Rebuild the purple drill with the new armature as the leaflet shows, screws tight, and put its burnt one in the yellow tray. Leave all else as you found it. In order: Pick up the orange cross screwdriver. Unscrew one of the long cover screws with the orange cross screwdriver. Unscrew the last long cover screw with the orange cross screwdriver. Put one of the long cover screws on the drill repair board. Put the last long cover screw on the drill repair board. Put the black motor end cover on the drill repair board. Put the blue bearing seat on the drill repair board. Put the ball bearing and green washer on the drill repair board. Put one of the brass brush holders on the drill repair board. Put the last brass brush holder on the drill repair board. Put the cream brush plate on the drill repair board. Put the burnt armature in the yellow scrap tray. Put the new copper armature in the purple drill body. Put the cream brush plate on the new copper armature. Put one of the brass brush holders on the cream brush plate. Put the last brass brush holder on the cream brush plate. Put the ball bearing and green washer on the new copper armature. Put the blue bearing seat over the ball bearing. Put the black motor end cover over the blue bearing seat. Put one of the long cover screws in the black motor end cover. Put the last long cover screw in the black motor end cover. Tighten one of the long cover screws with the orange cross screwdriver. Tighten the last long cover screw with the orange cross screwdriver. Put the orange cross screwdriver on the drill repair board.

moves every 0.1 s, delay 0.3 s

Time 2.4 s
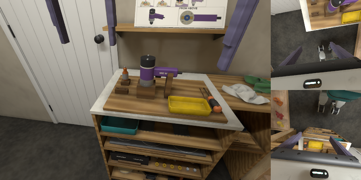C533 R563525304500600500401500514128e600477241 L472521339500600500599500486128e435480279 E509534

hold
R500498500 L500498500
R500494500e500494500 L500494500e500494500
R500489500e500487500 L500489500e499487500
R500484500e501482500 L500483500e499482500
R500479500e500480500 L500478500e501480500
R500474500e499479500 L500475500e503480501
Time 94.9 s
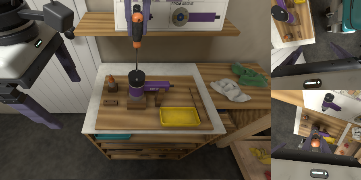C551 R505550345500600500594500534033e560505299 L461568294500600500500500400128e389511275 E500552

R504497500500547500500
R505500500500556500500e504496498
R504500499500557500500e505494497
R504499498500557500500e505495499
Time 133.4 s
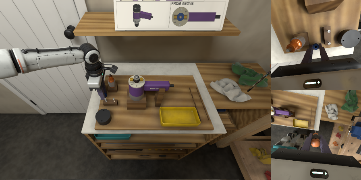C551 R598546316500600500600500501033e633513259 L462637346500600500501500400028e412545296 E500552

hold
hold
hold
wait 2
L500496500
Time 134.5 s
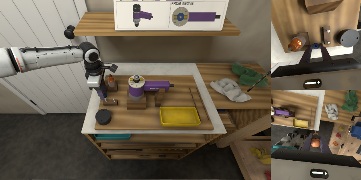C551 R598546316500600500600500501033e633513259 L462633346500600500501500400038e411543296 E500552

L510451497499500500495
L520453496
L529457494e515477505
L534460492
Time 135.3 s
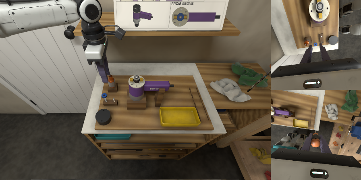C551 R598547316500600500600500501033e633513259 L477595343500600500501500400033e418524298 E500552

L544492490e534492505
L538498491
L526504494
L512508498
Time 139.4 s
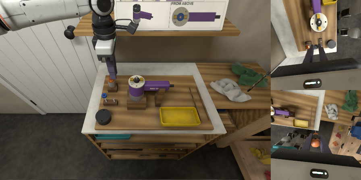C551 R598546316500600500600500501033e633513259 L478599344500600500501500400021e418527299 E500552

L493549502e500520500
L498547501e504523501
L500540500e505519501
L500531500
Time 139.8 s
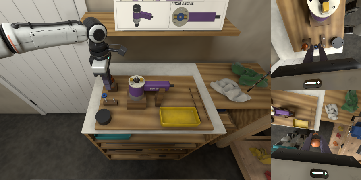C551 R598546316500600500600500501033e633513259 L472620345500600500501500400021e416536299 E500552

L500521500
L500513500
L500506500
hold
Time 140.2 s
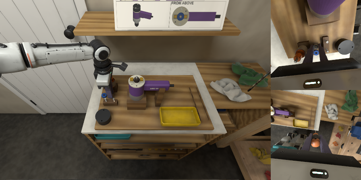C551 R598546316500600500600500501033e633512259 L472634345500600500501500400021e418544299 E500552

hold
L501501499500500500512
hold
L500501500
hold
L500500500
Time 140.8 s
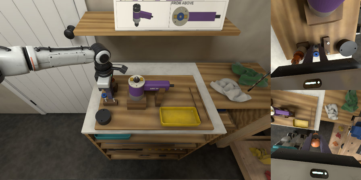C551 R598546316500600500600500501033e633512259 L472636345500600500501500400021e418544299 E500552

hold
L500495500
L500489500
L500478500
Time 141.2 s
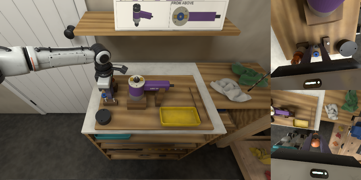C551 R598546316500600500600500501033e633512259 L472636345500600500501500400033e418545299 E500552

L500466500
L501457500
Re500499500 L502451500e497474499
L507450498500500500488e502473501
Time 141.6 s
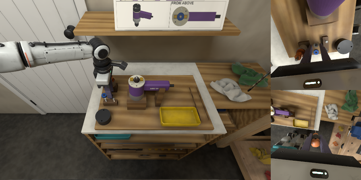C551 R598546316500600500600500501033e633512259 L472626345500600500501500400033e416540298 E500552

L514451496e506475501
L521452494
L525454493
L529459492499500500500
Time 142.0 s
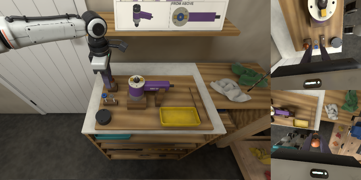C551 R598546316500600500600500501033e633513259 L475605344500600501501501400033e416529298 E500552

L535466489
L537478488e529486505
L535492488e526492504
L525503491e518499503
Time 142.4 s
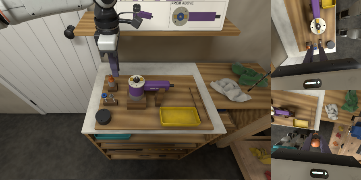C551 R598546316500600500600500501033e633512259 L489586341500600500501500400021e425521300 E500552

L512509496
L503508499
L500504500
hold
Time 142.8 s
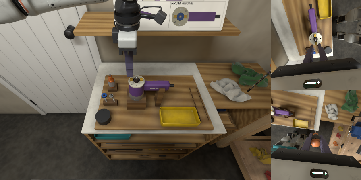C551 R598546316500600500600500501033e633512259 L500586337500600500501500400021e434519302 E500552

hold
hold
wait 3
L499504499
L499508499500499500500
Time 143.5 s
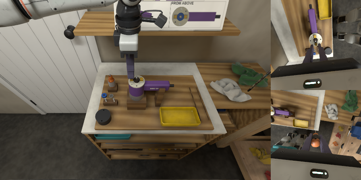C551 R598546316500600500600500501033e633512259 L500587337500600500501500400021e434520302 E500552

L499511499
L500512500
L500511500
L500509500
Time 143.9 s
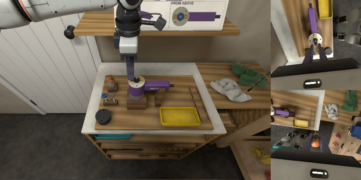C551 R598546316500600500600500501033e633512259 L500590337500600500502500400021e433521302 E500552

L500505500
hold
hold
L500500500500500500486
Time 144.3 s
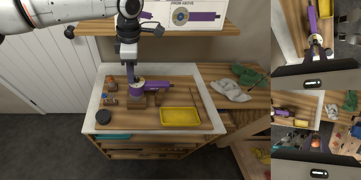C551 R598546316500600500600500501033e633512259 L500594337500600500502500400021e433523302 E500552

hold
hold
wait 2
L500500500500500500496
hold
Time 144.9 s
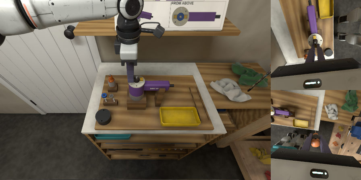C551 R598546316500600500600500501033e633512259 L500594337500600500502500400010e433523302 E500552

hold
L500492500
L499484500
L493480503
L485482508
L473496514e483497496
L464515517500501500500e477505496
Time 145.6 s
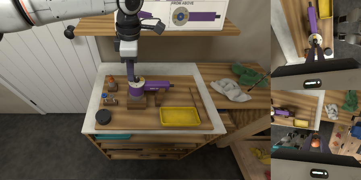C551 R598546316500600500600500501033e633512259 L499589337500600500502500400010e432521302 E500552

L468533514
L477545509
L485551506
L490553504
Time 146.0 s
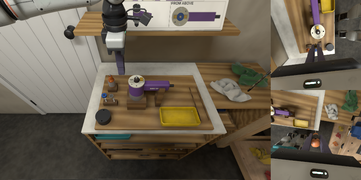C551 R598546316500600500600500501033e633512259 L486591343500600500501500400010e424524300 E500552

L493553502e500523501
L497552501
L499545501
L500536500
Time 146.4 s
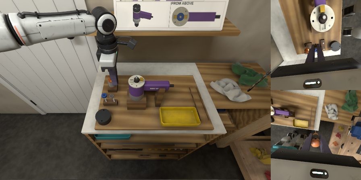C551 R598546316500600500600500501033e633512259 L480614345500600500501500400010e421535301 E500552

L501525500
L501515500
L500507500
hold
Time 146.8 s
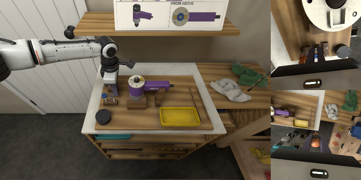C551 R598546316500600500600500501033e633513259 L480633345500600500501500400010e423544301 E500552

hold
L499500500500500500511
hold
L500500500
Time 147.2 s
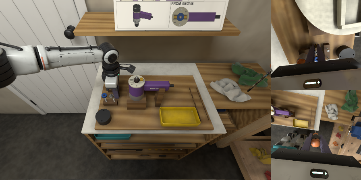C551 R598546316500600500600500501033e633513259 L480635345500600500501500400010e424545301 E500552

hold
L500499500
L500493500
L500485500
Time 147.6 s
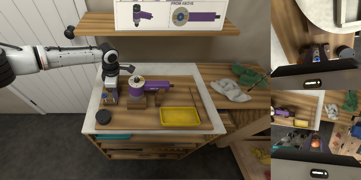C551 R598546316500600500600500501033e633513259 L480635345500600500501500400021e423545300 E500552

L500475500e497484501
L501465500
L501457499
L502453499
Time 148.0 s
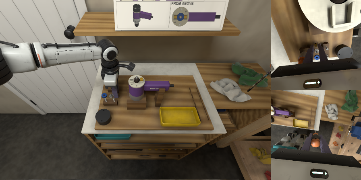C551 R598546316500600500600500501033e633512259 L480629345500600500501500400021e422541301 E500552

L505451498
L509451497e505473500
L512452496
L515455495
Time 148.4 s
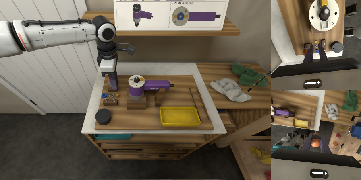C551 R598546316500600500600500501033e633512259 L481608345500600501501501400021e421531300 E500552

L524462493
L534470491
L541483489e533489504
L544495488e536494504
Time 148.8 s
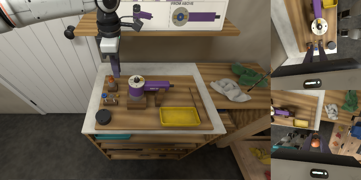C551 R598546316500600500600500501033e633513259 L489588343500600500501500400021e426522301 E500552

L538501490e531499503
L530503493e525502502
L516507496e513502501
L505509499e503504501
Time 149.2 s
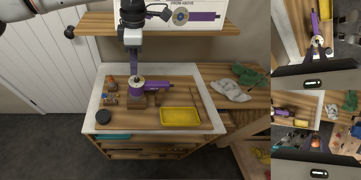C551 R598546316500600500600500501033e633512259 L506584338500600500501500400021e441519302 E500552

L500506500
L500502500
hold
hold
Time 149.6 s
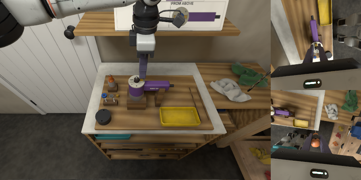C551 R598546316500600500600500501033e633512259 L511587337500600500501500400021e444520303 E500552

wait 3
L500504499
L500508499
L500510500
L500511500
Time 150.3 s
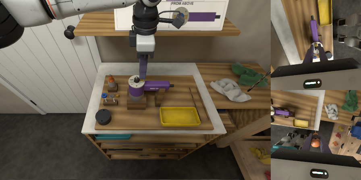C551 R598546316500600500600500501033e633513259 L511587337500600500501500400021e444520303 E500552

L500511500
L500509500
L499505500
hold
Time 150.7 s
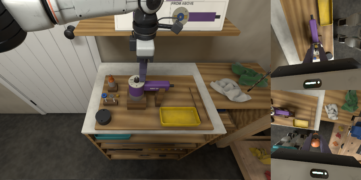C551 R598546316500600500600500501033e633512259 L511592337500600500501500400021e444523303 E500552

hold
L500500500500500500486
hold
hold
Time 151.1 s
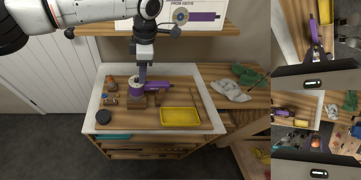C551 R598546316500600500600500501033e633512259 L511594337500600500501500400021e443524303 E500552

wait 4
L500499500500500500496
hold
hold
hold
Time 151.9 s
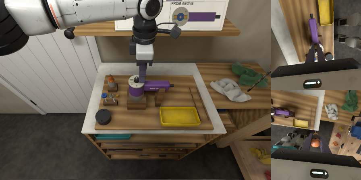C551 R598546316500600500600500501033e633512259 L511594337500600500501500400010e443524303 E500552

L500494500
L500486499
L499481496500497500500
L497480492500493500500
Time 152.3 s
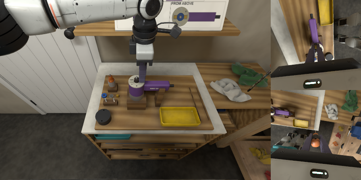C551 R598546316500600500600500501033e633512259 L511592337500600500501500400010e443523303 E500552

L495487486500489500500e490488497
L494496481499485500500e487491497
L493500480499483500500
L493501479499483500500
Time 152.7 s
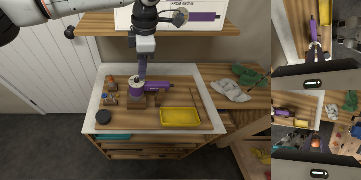C551 R598546316500600500600500501033e633513259 L510585333500600501511501401010e441518302 E500552

L493502480499483500500
L494505481499482500500
L495509483500482500500
L495514484500483500500
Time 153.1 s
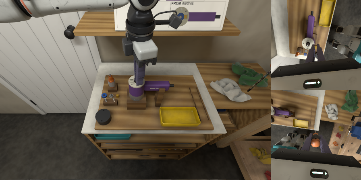C551 R598546316500600500600500501033e633512259 L507585324500600500537500407010e435517301 E500552

L497520487499484500500e496503500
L499526489499484500500
L499531490500483500500
L499535491500484500500
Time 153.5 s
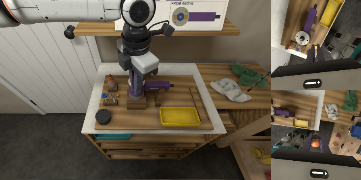C551 R598546316500600500600500501033e633512259 L505592317500600500560500420010e432517301 E500552

L500541492500486500500
L500547493500488500500
L500549496500493499500e504523503
L500547499e504521502
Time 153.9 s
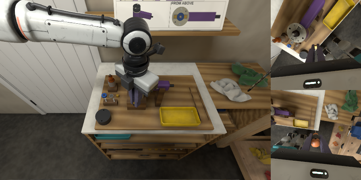C551 R598546316500600500600500501033e633512259 L505608313499600500578500437010e432524302 E500552

L500540500
L500532500500500500500
L500522500
L500513500
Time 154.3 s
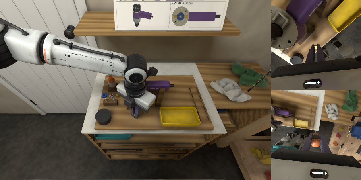C551 R598546316500600500600500501033e633512259 L505628312500600500582500442010e435534304 E500552

hold
L500501500
hold
hold
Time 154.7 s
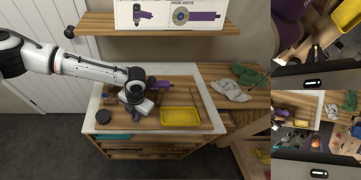C551 R598546316500600500600500501033e633512259 L505635312500600500582500442010e436539304 E500552

L500500500500500500511
hold
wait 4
L500496500
L500490500
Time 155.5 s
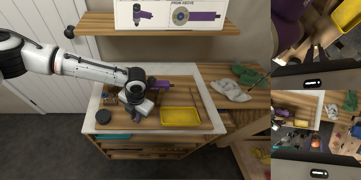C551 R598546316500600500600500501033e633512259 L505635312500600500582500442021e436539304 E500552

L499480500
L499469500
L500460501e496477499
L501454501500502500500e497472498
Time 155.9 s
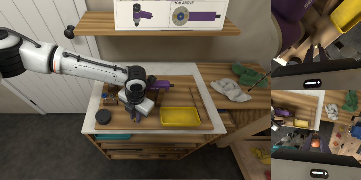C551 R598546316500600500600500501033e633512259 L505631312500600500582500442021e435536304 E500552

L500451503500506500540
L500452506500511501540
L500456507500515501540
L501461508500516500540
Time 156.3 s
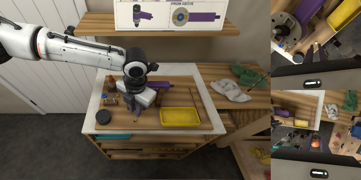C551 R598547316500600500600500501033e633513259 L505613312500600500580500440021e432525303 E500552

L500466510499516500523
L500472511499517501500e504488498
L501478513500517501500e504490498
L501484516501517500500e504494499
